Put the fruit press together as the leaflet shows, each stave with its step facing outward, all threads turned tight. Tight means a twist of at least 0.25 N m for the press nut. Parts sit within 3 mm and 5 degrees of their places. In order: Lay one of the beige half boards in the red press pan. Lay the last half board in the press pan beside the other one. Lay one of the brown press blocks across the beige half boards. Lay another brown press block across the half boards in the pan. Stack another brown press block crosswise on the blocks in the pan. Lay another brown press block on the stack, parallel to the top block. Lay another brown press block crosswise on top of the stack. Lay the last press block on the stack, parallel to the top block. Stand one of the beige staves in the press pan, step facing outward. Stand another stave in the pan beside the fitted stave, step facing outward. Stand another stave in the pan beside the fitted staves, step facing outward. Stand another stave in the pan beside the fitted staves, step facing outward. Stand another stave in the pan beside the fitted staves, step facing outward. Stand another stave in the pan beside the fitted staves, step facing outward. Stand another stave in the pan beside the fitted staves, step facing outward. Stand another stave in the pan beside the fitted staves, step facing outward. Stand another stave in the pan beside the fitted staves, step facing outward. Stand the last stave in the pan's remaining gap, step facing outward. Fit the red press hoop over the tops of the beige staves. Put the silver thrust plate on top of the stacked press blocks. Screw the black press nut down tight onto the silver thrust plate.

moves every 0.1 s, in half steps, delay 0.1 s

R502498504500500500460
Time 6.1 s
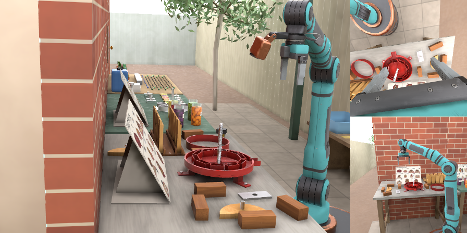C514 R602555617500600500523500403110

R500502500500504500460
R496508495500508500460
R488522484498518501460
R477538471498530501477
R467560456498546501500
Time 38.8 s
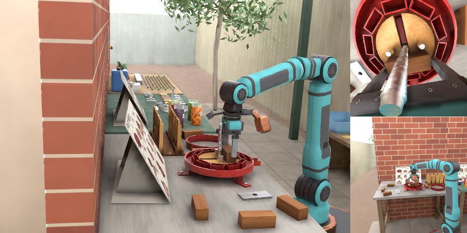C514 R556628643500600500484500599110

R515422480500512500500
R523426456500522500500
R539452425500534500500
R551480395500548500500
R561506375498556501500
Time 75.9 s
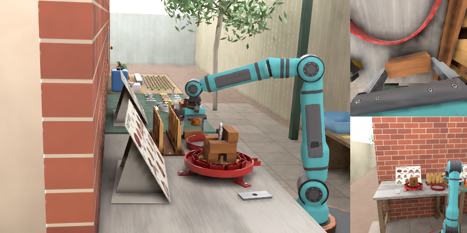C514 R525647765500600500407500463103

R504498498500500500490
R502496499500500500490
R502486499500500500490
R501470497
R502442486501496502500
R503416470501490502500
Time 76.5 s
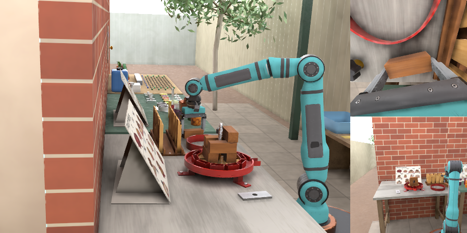C514 R525644764501600500407500463103

R504400440500482500500
R506394412500472500500
R507404386500464500500
R508416369500460500500
R509430358498456501500
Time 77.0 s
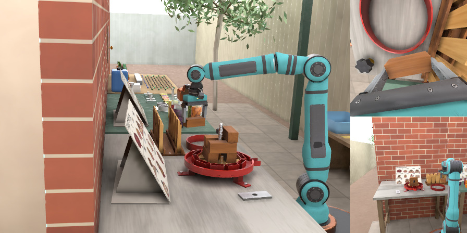C514 R525625750500600501415500448103

R510440351497454499500
R510450346497452499500
R509456344497452499500
R509464344498452501500
R509466344498452501500
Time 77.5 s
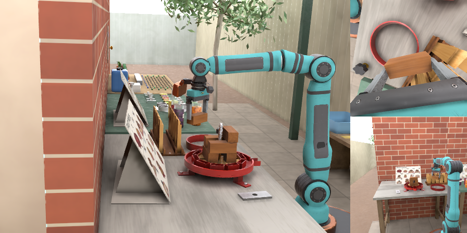C514 R527614716500600500439500421103

R510470342498452501500
R510472342497452499500
R510474342497450499500
R511476344497450499500
R513478343498450501500
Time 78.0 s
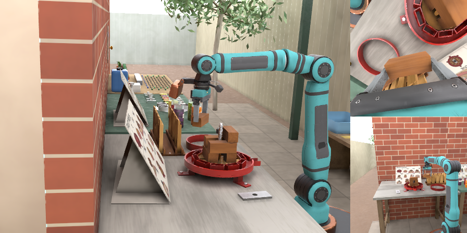C514 R530608684500600500470500405103

R514480342498452501500
R517482343498452501500
R520486344499454498500
R522494358499458498500
R526500379497464499500
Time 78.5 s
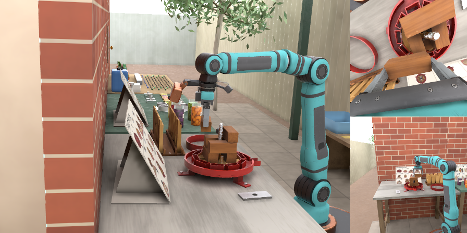C514 R533605656500600501500501400103

R525506414497474499500
R523510447498484501500
R516510474
hold
hold
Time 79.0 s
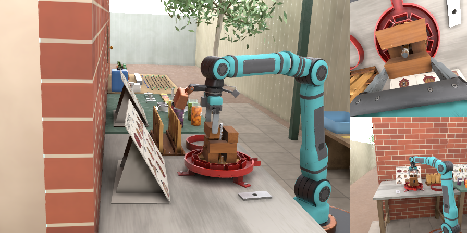C514 R537607641500600500515500401103

hold
hold
R498504501499500498500
R498512501
R498516501
R499516503
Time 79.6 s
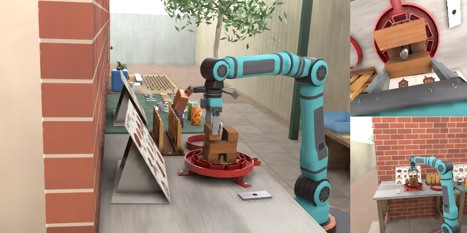C514 R537609640501600500515500401103

hold
hold
hold
hold
R503498501500500500510
hold
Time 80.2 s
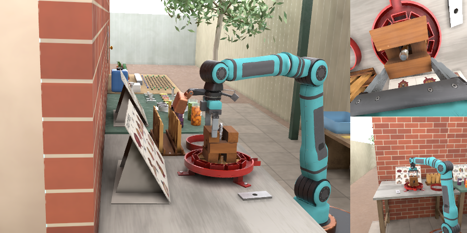C514 R537611641501600500515500401104

hold
hold
R502492504
R502480504
R500458504500498500500
R499434507500496500500
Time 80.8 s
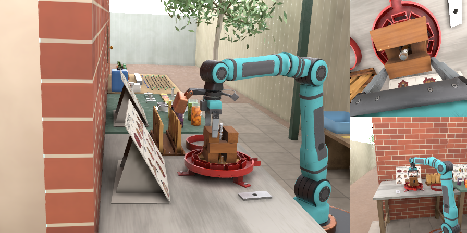C514 R537610640501600500515500401110

R493424521500486500500
R482426542500470500500
R470442566500452500460
R460464586500436500460
R453484601500426500460
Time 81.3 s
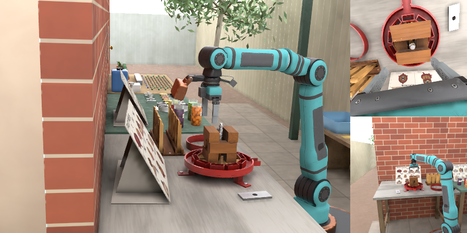C514 R533596647501600500533500406096

R450502609500420500460
R449514609498420501475
R450522609498418501500
R450528609500420500500
R450532609501418502500
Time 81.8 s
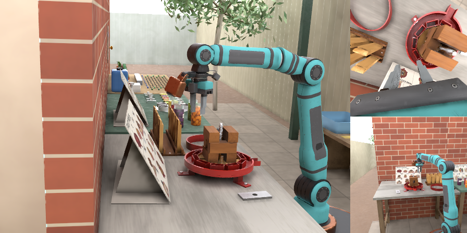C514 R522598668501600499579499438042

R449538609501420502500
R450540609501418502500
R452538603500422500500
R457536594500430500500
R466530577500442500500
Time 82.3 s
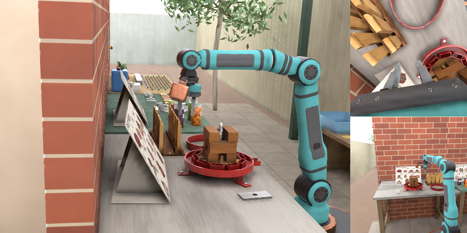C514 R512605688500600500599500485042

R476524556501458502500
R485514534501474502500
hold
hold
R501498502
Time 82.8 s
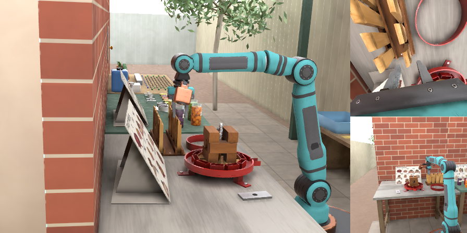C514 R507610699500600499599500515042

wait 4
R502498499
hold
hold
R502508499
R502520499
R502542499
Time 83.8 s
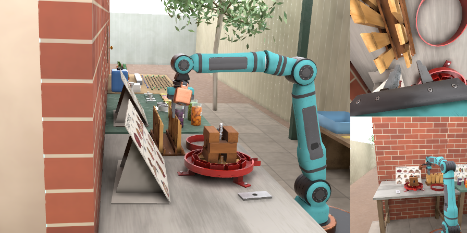C514 R507612699500600500599500515042

R502556499
R504556500
R504542500
R504524500
R503510501500500500460
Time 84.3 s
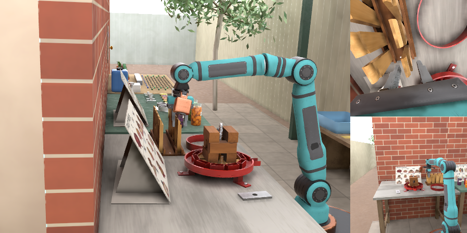C514 R507621699500600500599500515042

R500502500500500500460
R500498500500500500460
hold
R503498501
R503498501500500500479
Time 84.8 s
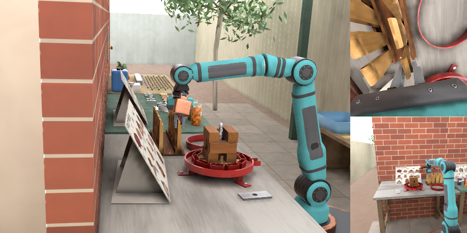C514 R507622699500600500599500515015

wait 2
R503496501
R503486501
R503472501
R507446497500498500500
R517426489500496500500
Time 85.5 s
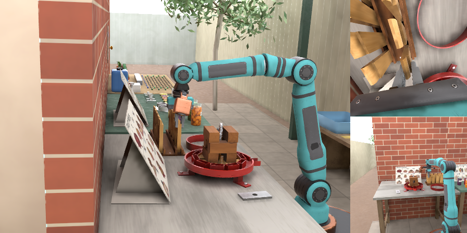C514 R507620699500600500599500515015

R543416475500488500500
R573418458500478500500
R603430441500470500500
R622444430500464500500
R631460426500462500500
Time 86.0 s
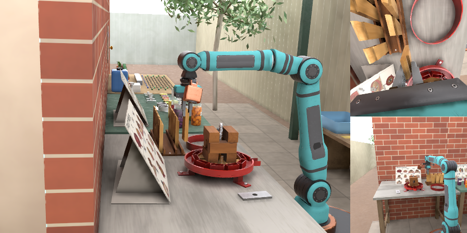C514 R519605692500600500596500528015

R636472423500460500500
R637480420499460498500
R635486417499460498500
R633492411499460498500
R625498408499462498500
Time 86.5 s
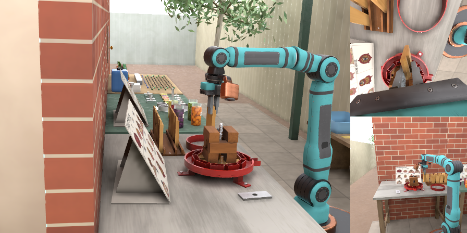C514 R546600676500600501585500553015

R606508406499466498500
R580518412499472498500
R547522428499480498500
R522522449
R507516472
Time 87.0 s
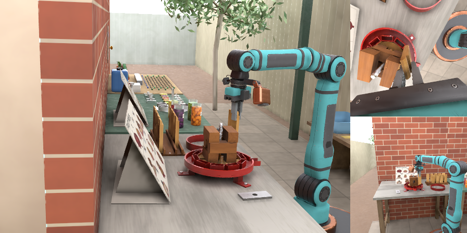C514 R564602660500600501572499569015

hold
R501500497
hold
hold
hold
R503500501
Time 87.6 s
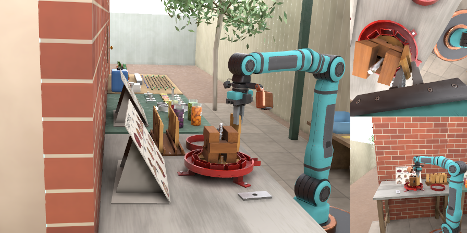C514 R564604656501600501571499570015

R503504501
R503508501
R503510501
R503510501
R503510501
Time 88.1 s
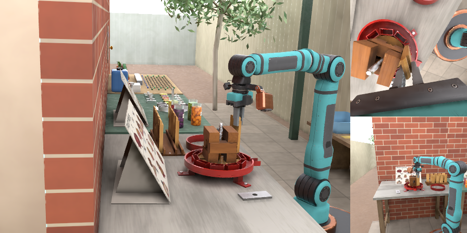C514 R564606656501600501571499570015

R501512502
R501512502
R501512502
R501512502
R503510501
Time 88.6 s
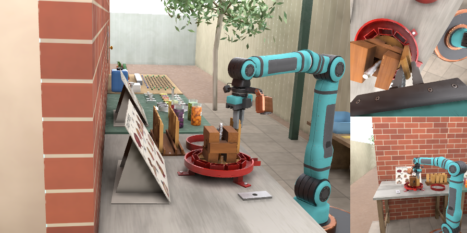C514 R564609656501600501571499570015

R503512501
R503512501
R501512502
R501512502
R501508502
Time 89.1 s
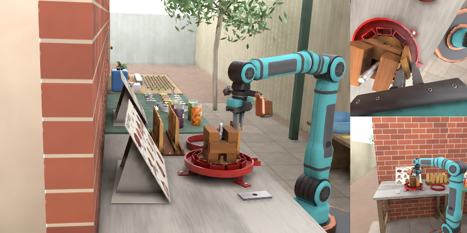C514 R564612656501600501571499570015

hold
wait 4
R502500504
hold
hold
hold
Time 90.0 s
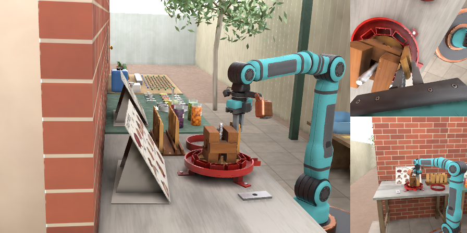C514 R565613656501600500571499570015

hold
R502500504500500500510
R502500504500500500506
R504496503
R503486501
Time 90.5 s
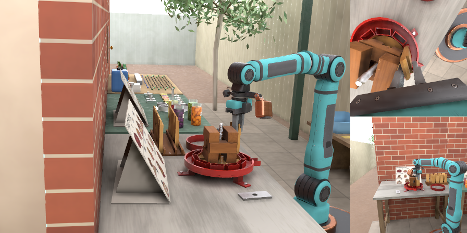C514 R565613656501600500571499570021

R503472501
R501448502
R500428504
R493424512500502500500
R481430525500506500500
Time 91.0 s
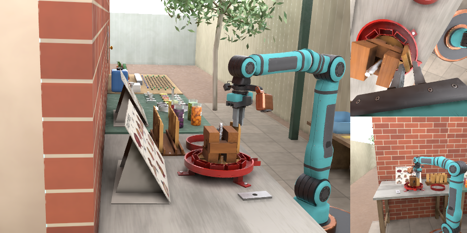C514 R564605656501600500571499570021

R456448548500514500500
R435464572500520500521
R414480593500526500500
R404494604501530502500
R398504611501532502500
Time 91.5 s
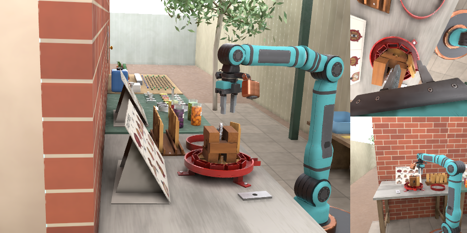C514 R551596670501600500580499560042

R397512612501532502500
R395516613501532502500
R395522613501532502500
R395524613503532501500
R397526612503532501500
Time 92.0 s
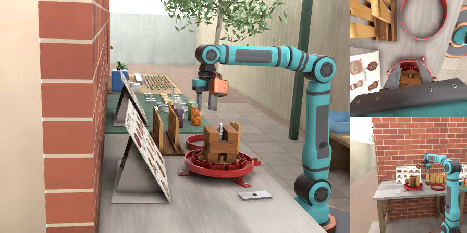C514 R529599692501600499592500540042

R397530612503532501500
R399532609501530502500
R408536600501528502500
R423536584501524502500
R445534560501518502500
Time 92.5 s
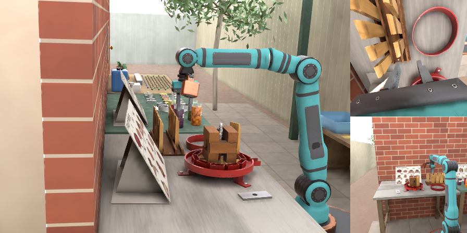C514 R510605712501600499598499522042

R466528536
R485516519
hold
hold
hold
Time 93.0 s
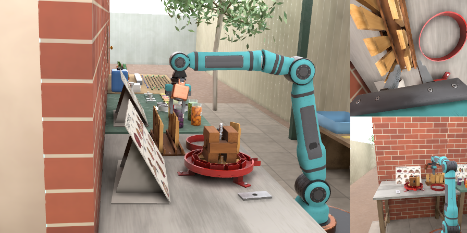C514 R504610718500600499599500516042

hold
hold
R502498499
R501498497
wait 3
R504508498
R504520498
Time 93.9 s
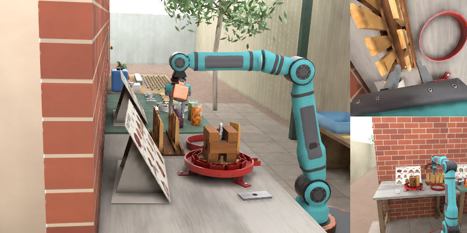C514 R504611718500600499599500516042

R504542498
R502554499
R502556499
R502544499
R504526500
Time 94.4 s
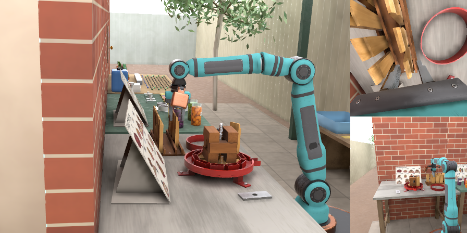C514 R504620718500600500599500516042

R504510500500500500460
R503502501500500500460
R502498499500500500468
hold
R502496499
R502486499
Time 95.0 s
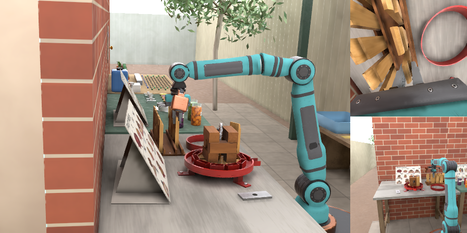C514 R504622718500600500599500516015

R502472499
R507446497
R515426490
R540414472
R566414452
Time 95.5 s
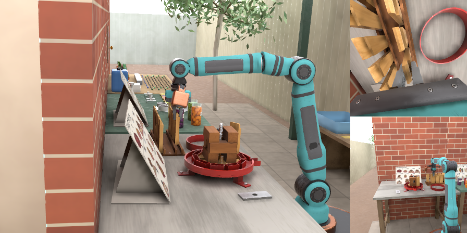C514 R505614717500600499599500516015

R592426433
R611440422
R618458414
R624468411
R625478410
